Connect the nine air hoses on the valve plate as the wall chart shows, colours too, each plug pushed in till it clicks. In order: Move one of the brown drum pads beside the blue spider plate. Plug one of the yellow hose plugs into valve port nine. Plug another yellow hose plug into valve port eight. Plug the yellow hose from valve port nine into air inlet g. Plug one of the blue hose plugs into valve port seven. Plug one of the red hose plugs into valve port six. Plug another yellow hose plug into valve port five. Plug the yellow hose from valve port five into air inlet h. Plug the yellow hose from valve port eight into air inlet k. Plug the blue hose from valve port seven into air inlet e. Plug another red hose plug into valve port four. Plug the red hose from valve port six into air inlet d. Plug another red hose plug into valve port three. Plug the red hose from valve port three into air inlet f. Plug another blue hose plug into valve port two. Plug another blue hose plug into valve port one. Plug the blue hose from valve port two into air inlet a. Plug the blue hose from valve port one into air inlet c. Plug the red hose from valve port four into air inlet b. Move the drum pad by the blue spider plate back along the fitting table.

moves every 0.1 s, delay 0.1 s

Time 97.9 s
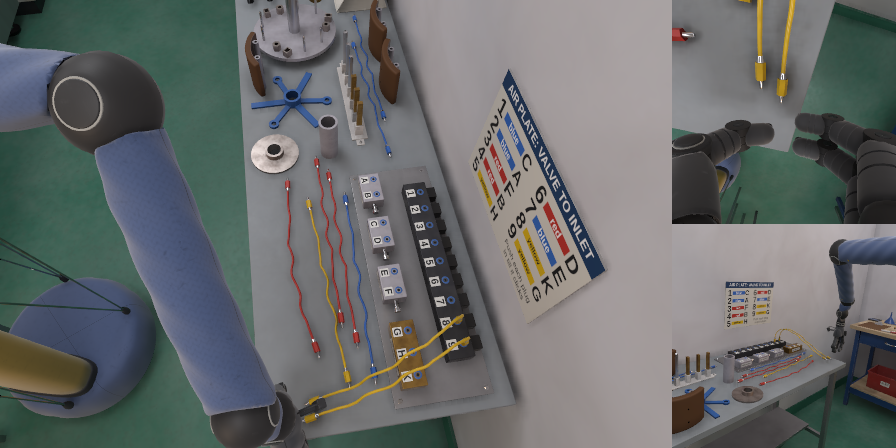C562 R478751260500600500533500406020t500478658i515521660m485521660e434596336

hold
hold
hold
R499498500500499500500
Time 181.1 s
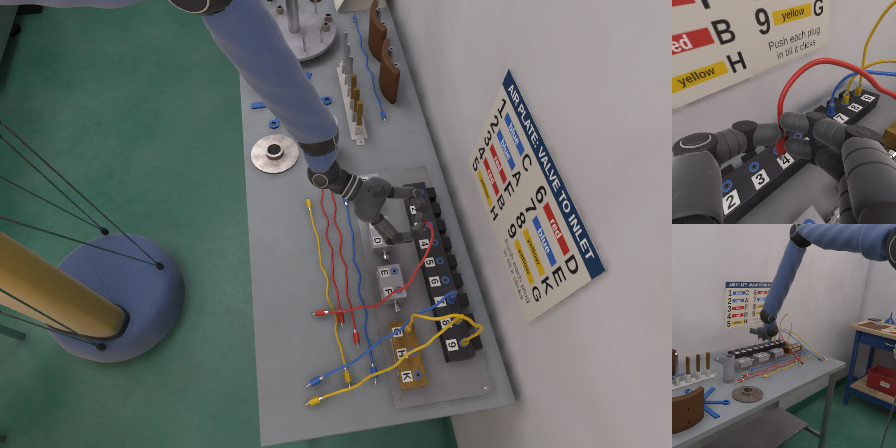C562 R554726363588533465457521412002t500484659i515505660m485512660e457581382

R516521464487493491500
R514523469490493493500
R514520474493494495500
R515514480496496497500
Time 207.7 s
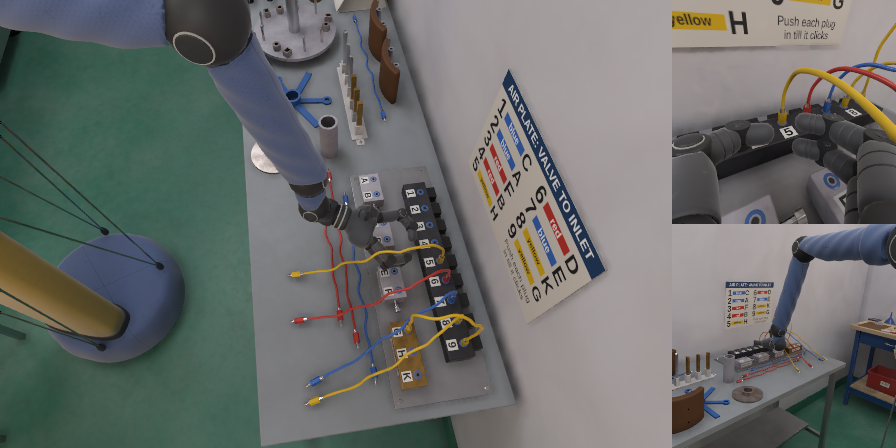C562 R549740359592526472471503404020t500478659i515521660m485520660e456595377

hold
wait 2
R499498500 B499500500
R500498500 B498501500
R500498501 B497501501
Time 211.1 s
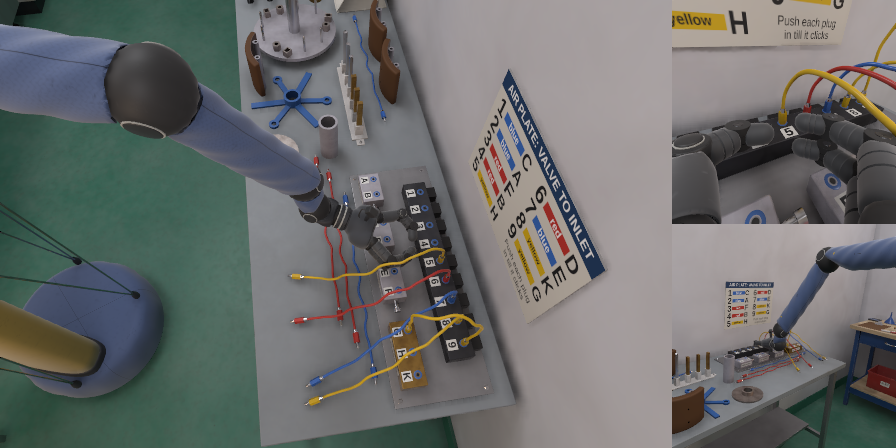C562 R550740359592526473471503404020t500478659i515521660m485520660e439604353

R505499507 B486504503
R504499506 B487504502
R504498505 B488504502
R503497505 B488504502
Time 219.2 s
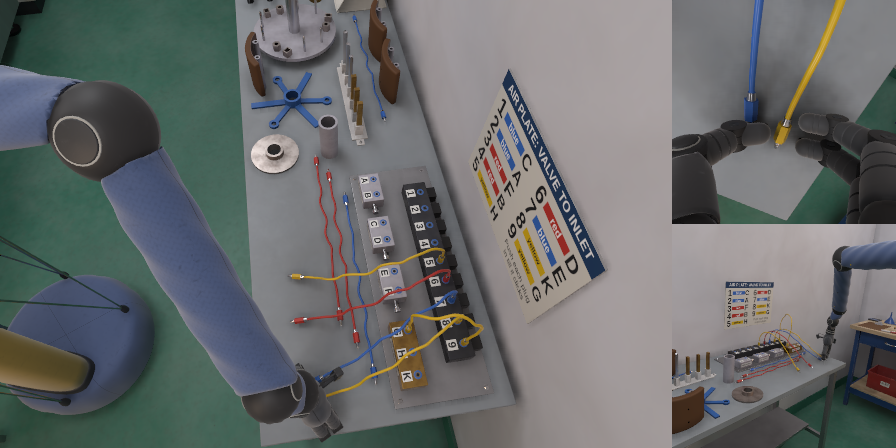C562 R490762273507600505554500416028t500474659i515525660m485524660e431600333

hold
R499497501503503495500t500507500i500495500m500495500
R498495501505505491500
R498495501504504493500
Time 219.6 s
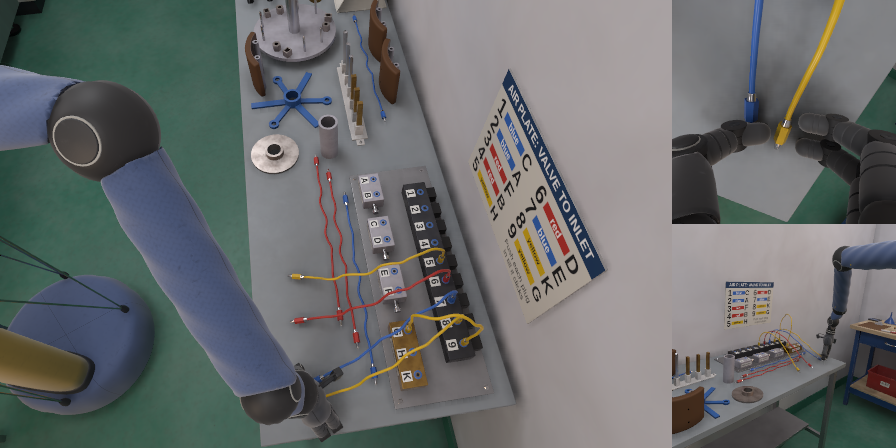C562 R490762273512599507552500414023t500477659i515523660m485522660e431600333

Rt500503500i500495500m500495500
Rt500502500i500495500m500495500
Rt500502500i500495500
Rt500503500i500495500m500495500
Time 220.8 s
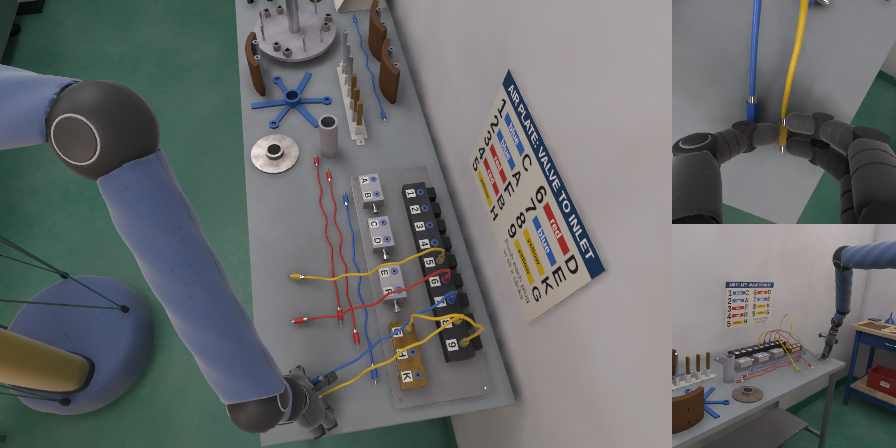C562 R490761273516598509550500413005t500485658i515511660m485513660e431600333

R499480500t500509496
R500475501
R499474501
R499481500
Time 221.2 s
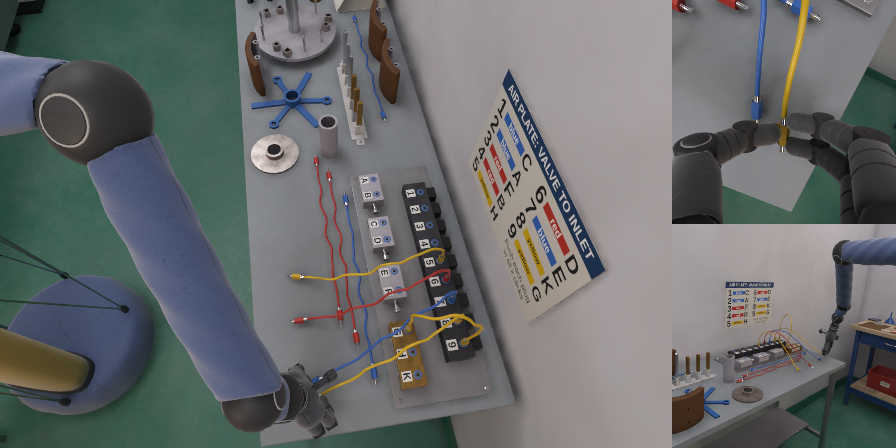C562 R490751274517598509550500413005t500485659i515511660m485513660e432590335

hold
hold
hold
R497485503500502500500
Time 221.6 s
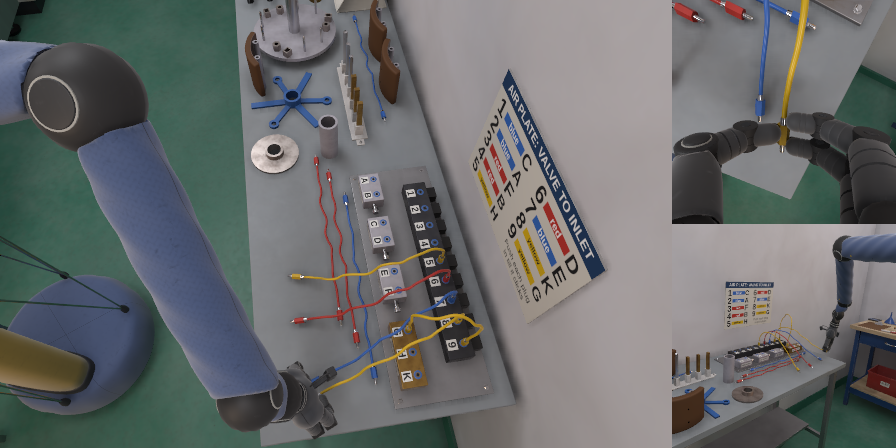C562 R490749273516598509550500413005t500485659i515511660m485513660e432589335

R494472508500505500500e499474502
R492470517500508499500
R488477527500510500500
R487487533500512501500
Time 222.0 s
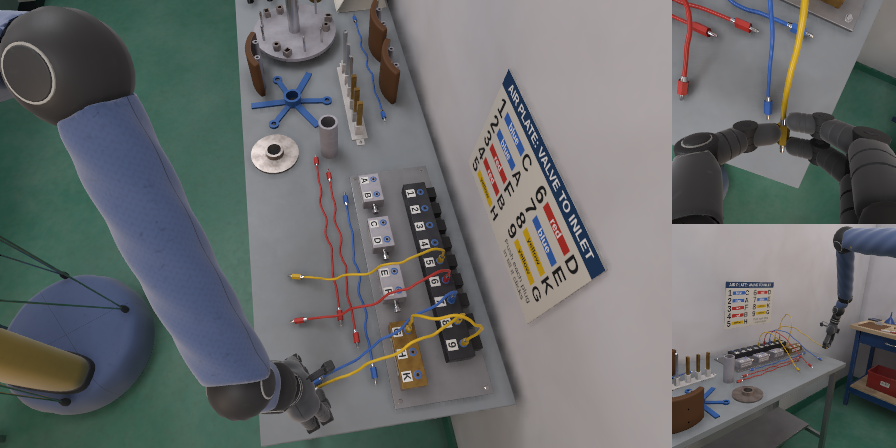C562 R489740277518598508543500410005t500485659i515511660m485513660e431577336

R487496536500513501500
R488505536500512500500
R489512534500511500500
R491520527500508501500
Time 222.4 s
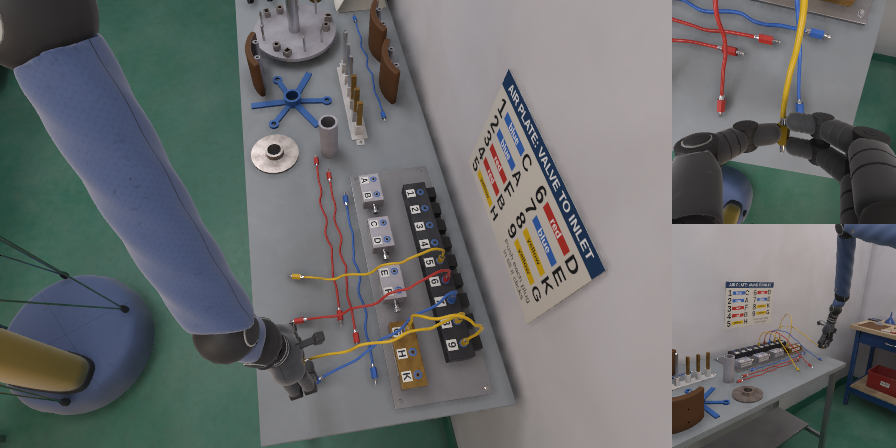C562 R483738292519598505526500403005t500485659i515511660m485513660e429563339

R494526519500506500500
R495529512500504500500
R497526507500502500500
R498523504500501500500
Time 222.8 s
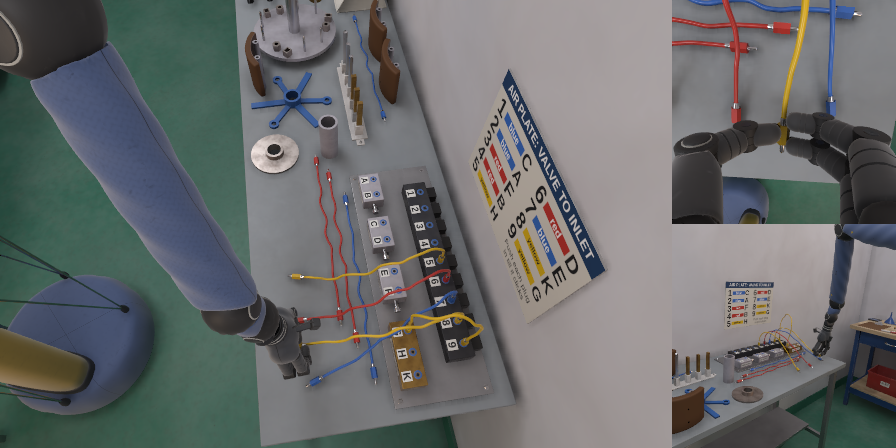C562 R481751301519598503516500401005t500485659i515511660m485513660e430570339

R498520503
R498516501
R499511500t500506497i500495498m500493497
R498506499t500502499i500498499m500498499
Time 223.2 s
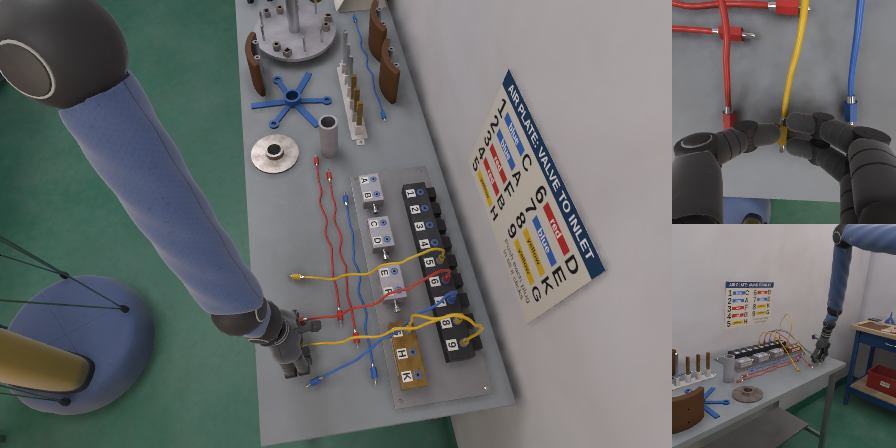C562 R481759302519598503515500401005t500485659i515511660m485513660e431575338

Rt500499500i500501500m500501500
R500499500t500498500i500503500m500503500
R499499500t500496500i500504500m500504500
Rt500495500i500505500m500505500
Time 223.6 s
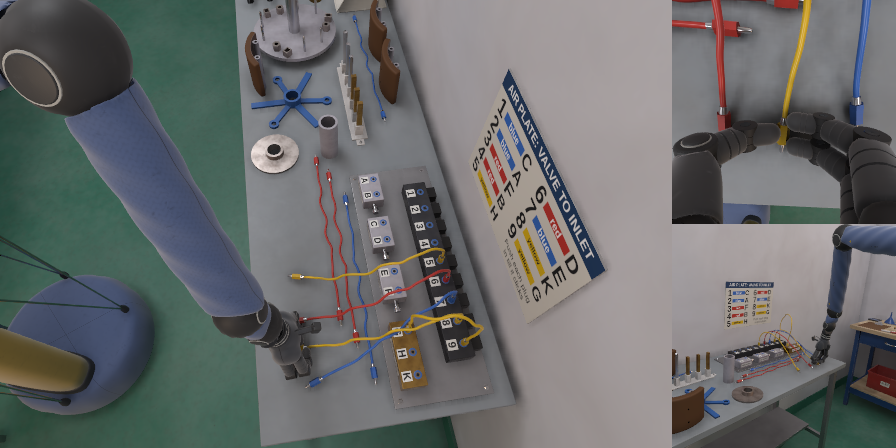C562 R481761302519598503515500401006t500484659i515512660m485514660e431577338

Rt500494500i500507500m500506500
hold
Rt500498500
hold
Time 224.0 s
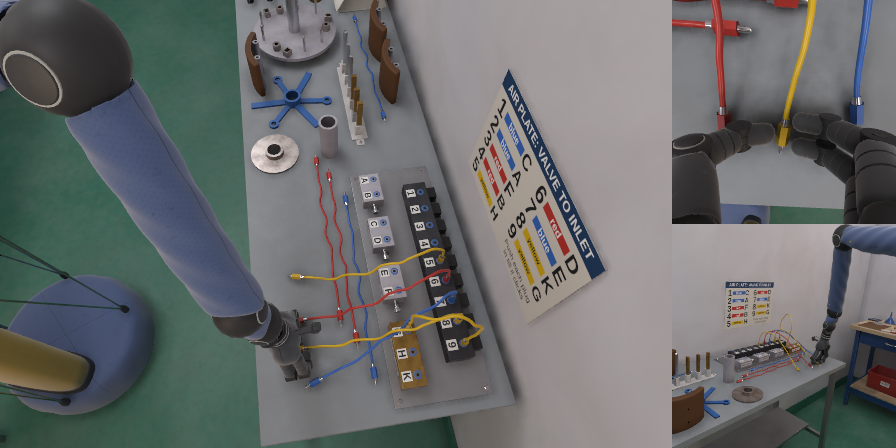C562 R480762302519598503515500401019t500478659i515519660m485520660e431577338

hold
hold
R500498500
hold
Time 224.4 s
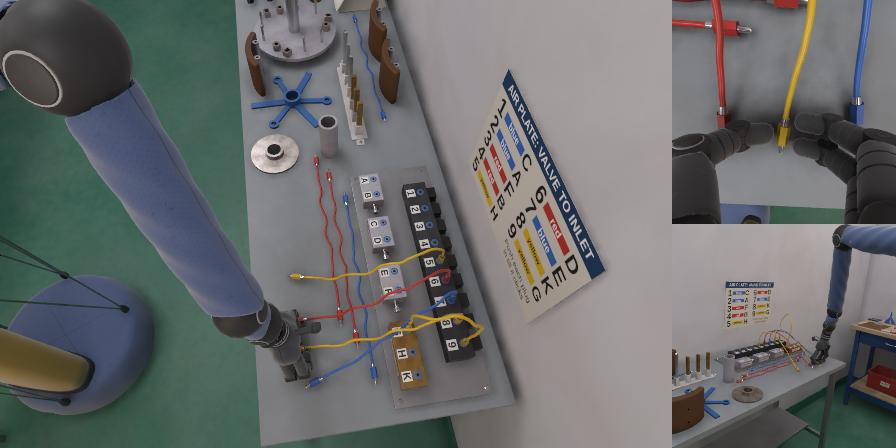C562 R480762302519598503515500401021t500477659i515520660m485521661e431577338

R499497500
R496495500
R494491499
R491486498
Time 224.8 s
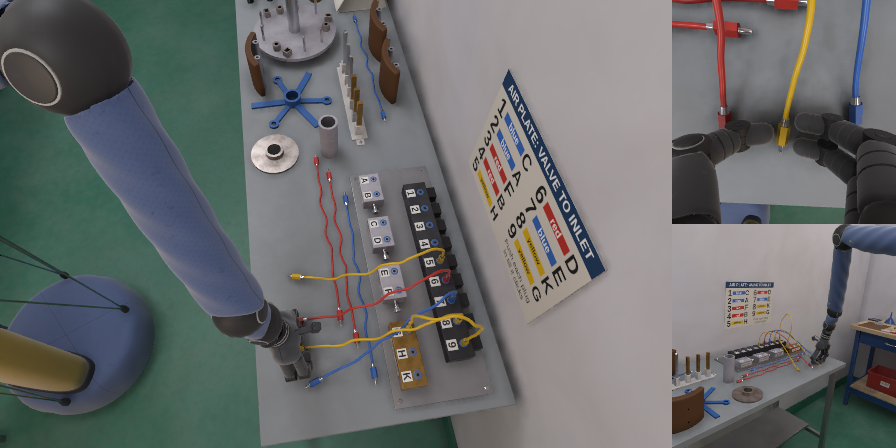C562 R480761302519598503515500401021t500477659i515520660m485521661e431576338

R489483498
R487480498
R487480498
R491487499
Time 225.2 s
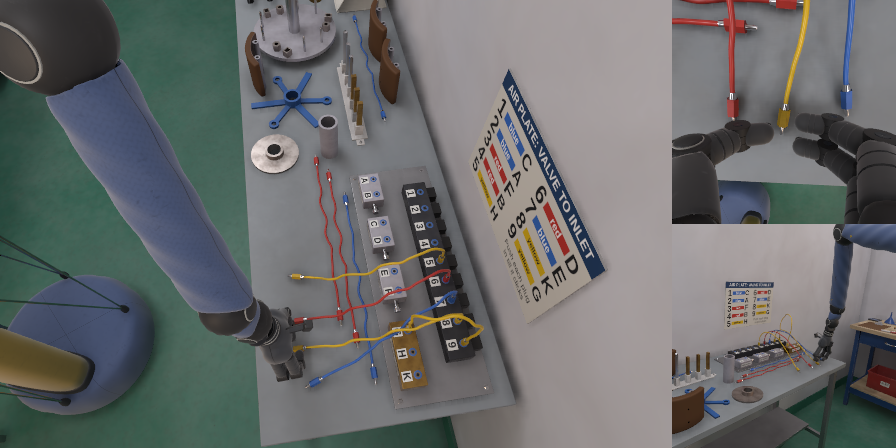C562 R476754301519598503515500401021t500477659i515520660m485521661e430570339

hold
hold
hold
hold
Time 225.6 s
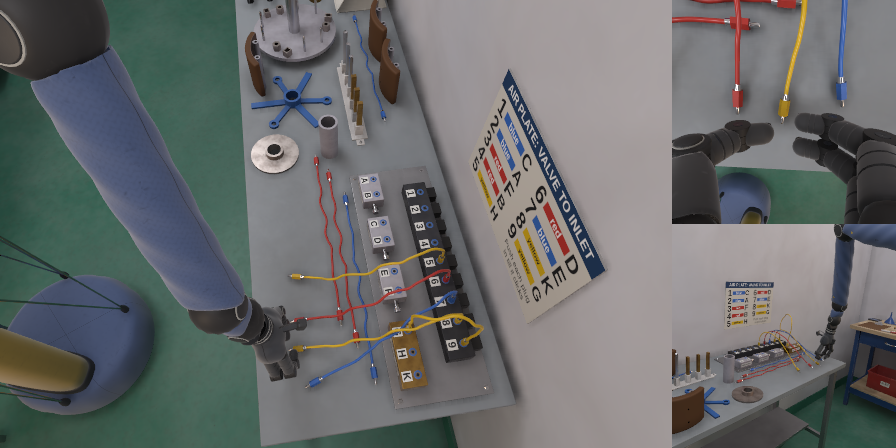C562 R474751301519598503515500401021t500477659i515520660m485521661e430567339

hold
R495492517500503500500
R492486535500505501500e496481500
R490485545499506502500e495478500
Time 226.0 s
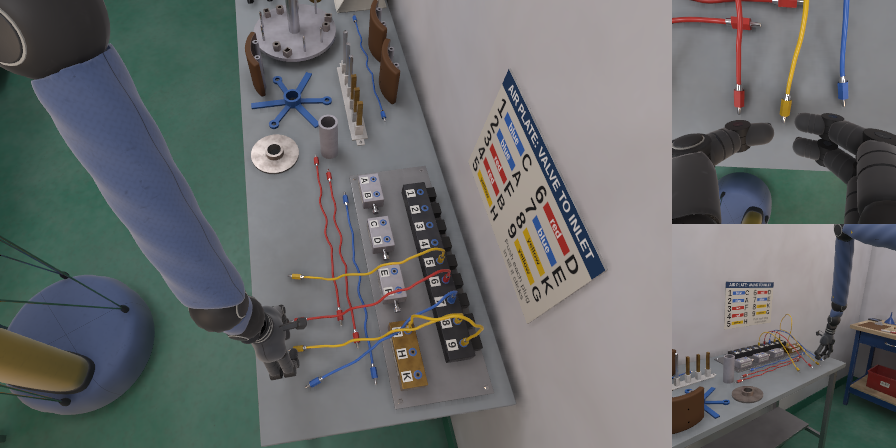C562 R473750306519598503512501401021t500478659i515520660m485521661e429561340

R489489548499506502500
R490493550499506503500
R491498551500507503500
R490504548500506502500
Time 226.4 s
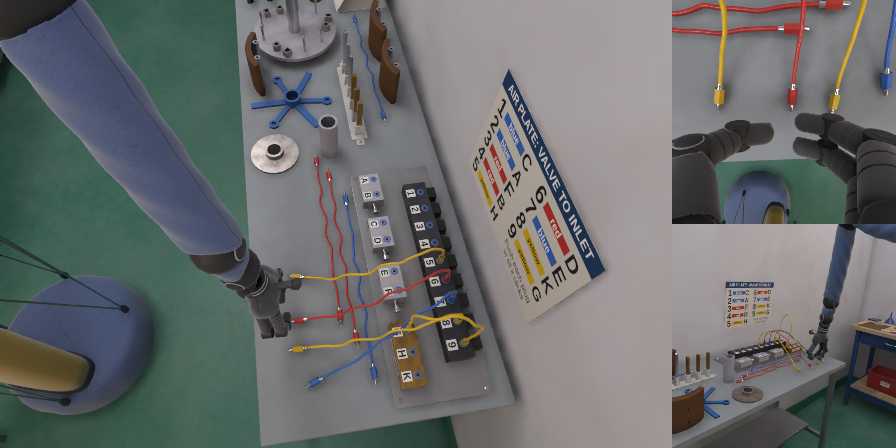C562 R469746325516599501504500400021t500478659i515520660m485521661e427554341

R490507545500505502500
R491508537
R493507529500502501500
R496504517
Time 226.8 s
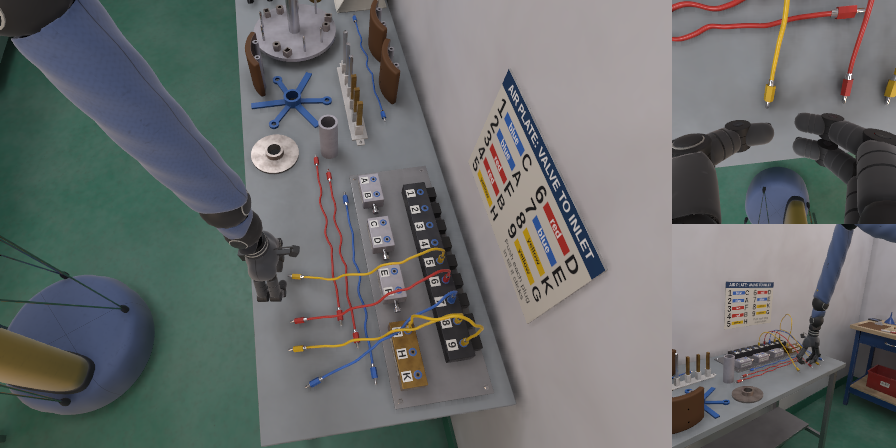C562 R466749344514599499497500400021t500478659i515521660m485521661e427555341

hold
hold
hold
hold
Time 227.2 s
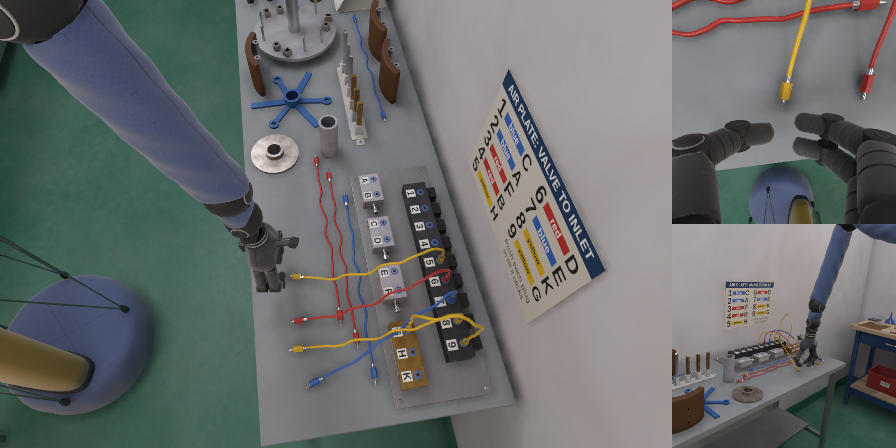C562 R465750349513599499496500400021t500478659i515520660m485521661e428557341

hold
R499499498
hold
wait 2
R510503498500504497500
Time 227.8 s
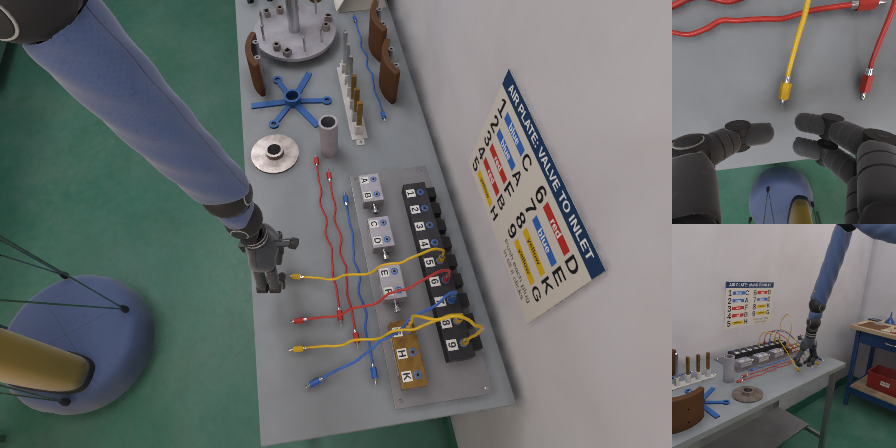C562 R465750348513599499496500400021t500478659i515520660m485521661e428557342

R523508498499508495500
R527511498499509494500
R525511498500508494500
R519510499500505496500
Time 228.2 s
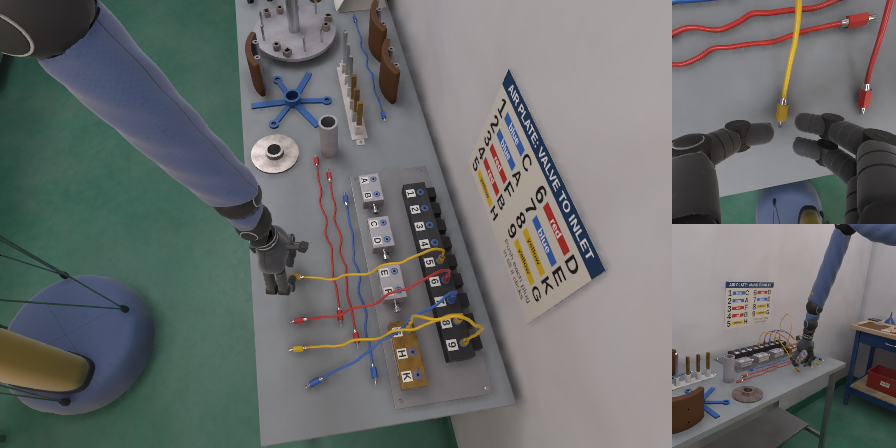C562 R473754347518598497486499401021t500478659i515520660m485521661e429562341

R510508499500502498500
R504507499
R502508499
R500507500
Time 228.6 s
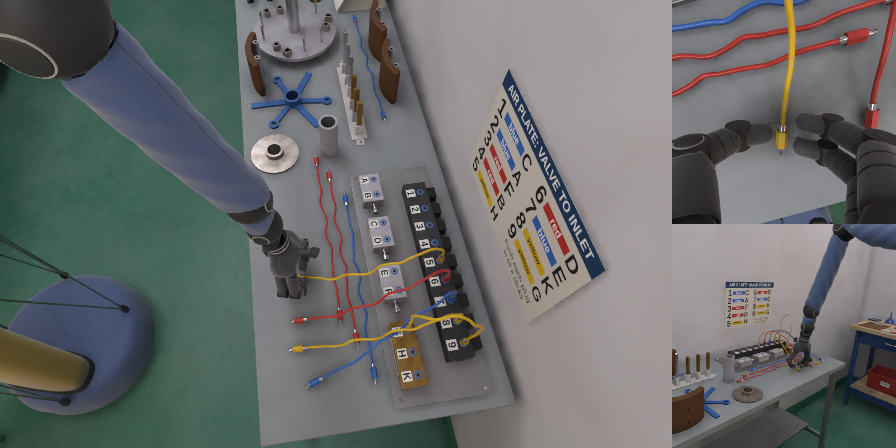C562 R480758347521598496482500402021t500478659i515520660m485521661e430567341

R500505500
R500502499
hold
hold
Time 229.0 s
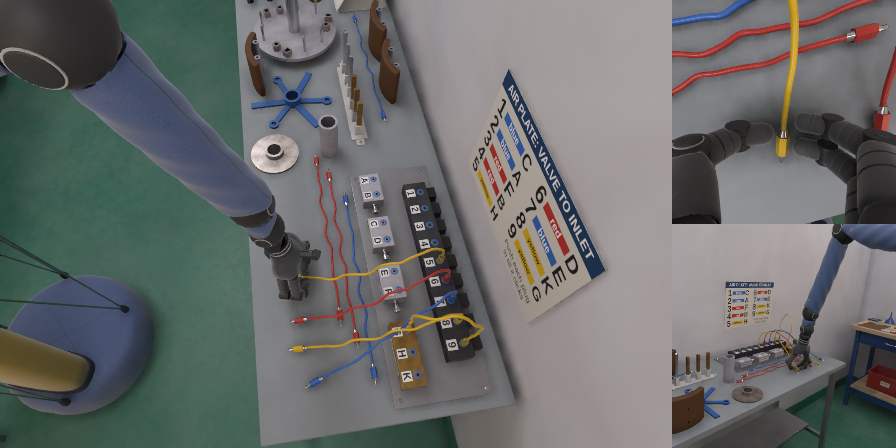C562 R480761347521598496482500402021t500478659i515520660m485521661e431570341

hold
R499497499
R500496499t500506500i500496500m500495500
Rt500507500i500495500m500494500
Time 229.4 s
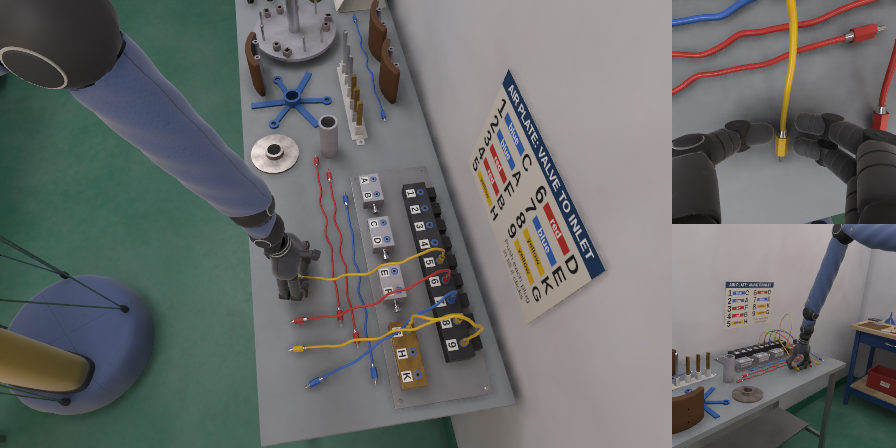C562 R480761347522598496482500402021t500478659i515520660m485521661e431570341

Rt500506499i500495500
Rt500504499i500495500m500494499
Rt500503500i500495500m500494500
Rt500499500i500495500m500499500
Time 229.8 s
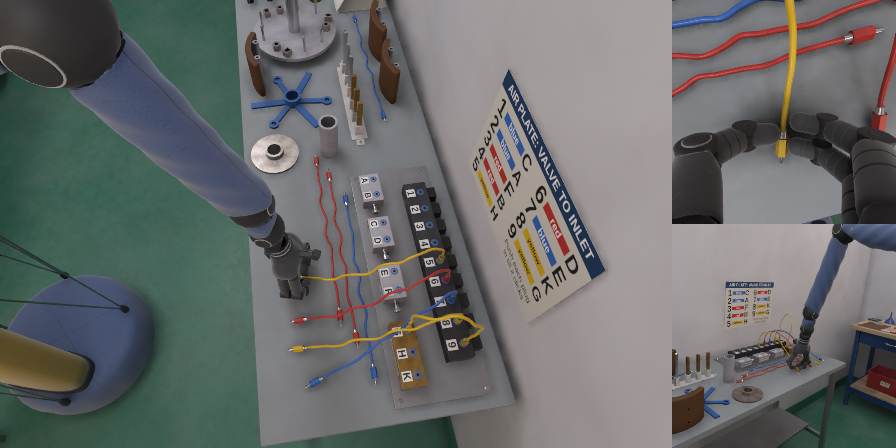C562 R480761347522598496482500402007t500485659i515514660m485514660e431570341

Rt500498500i500495500
R499499500i500495500
Rt500502499i500499499m500497499
Rt500505498i500499498m500495498
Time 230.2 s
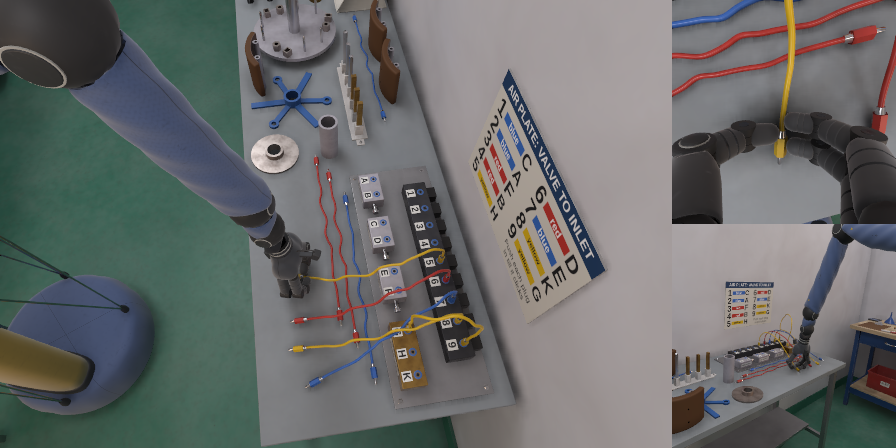C562 R480761347522598496482500402005t500483659i515509660m485514660e431570341

hold
hold
R499498499i500499500
R499495499
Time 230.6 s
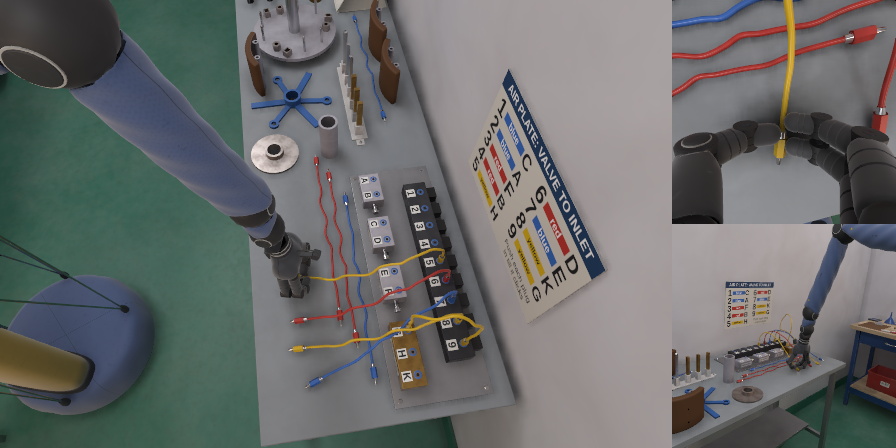C562 R480761347522598496482500402003t500485658i515509659m485512660e431570341

R499492499
R499489500t500503498
R499486500t500504498i500498499m500496499
R498482499m500496498
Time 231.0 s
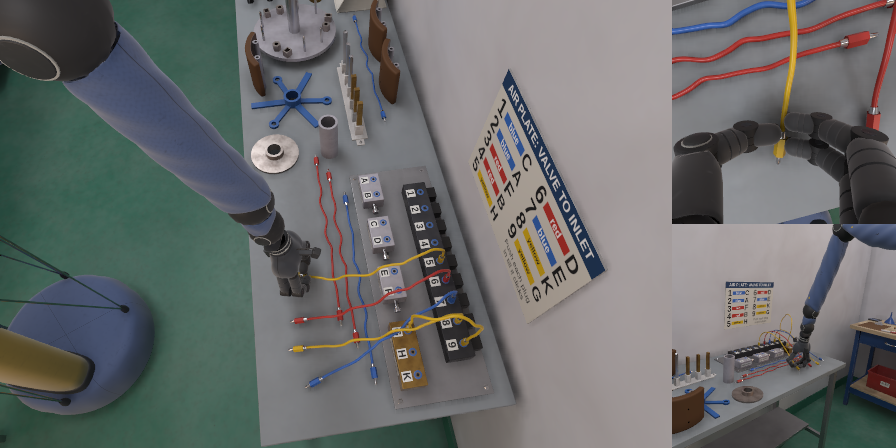C562 R481757347522598496482500402002t500486658i515509660m485512660e430566341

R498481499t500505498i500497499m500495498
R499487499t500505497i500497498
R499495500t500506497i500496498m500494498
Rm500494497
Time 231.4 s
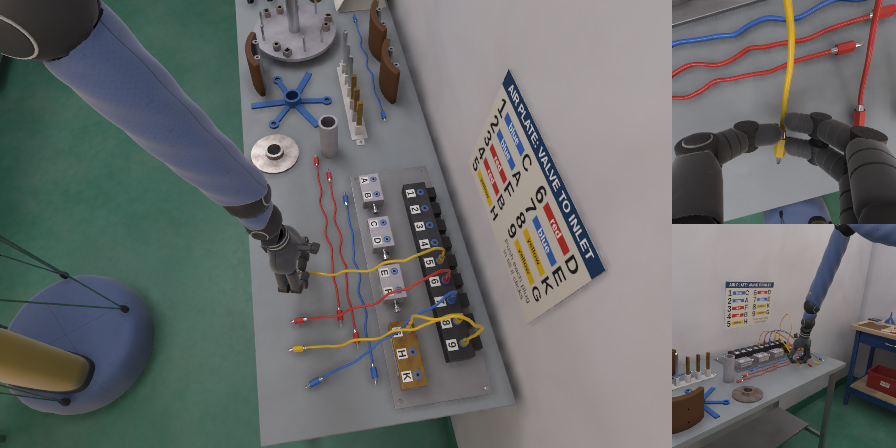C562 R480752347522598496482500402002t500486659i515509659m485511660e429561341

Rt500507496i500496498m500493497
Rt500508496i500495498
R498498499
R497502494t500509495i500495497m500492496
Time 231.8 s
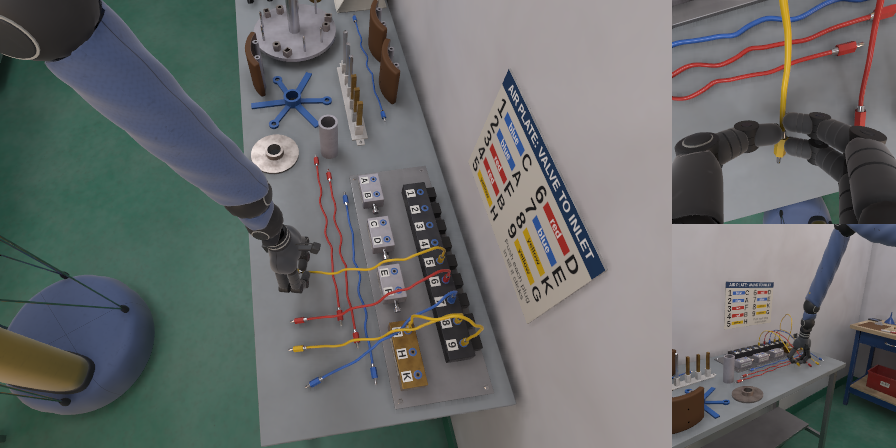C562 R481752347522598496482500402001t500486659i515508659m485511660e429562341

R496508487i500494497m500491496
R496513487t500508495i500495497m500492496
R497516490t500505497i500498499m500494498
R499513495
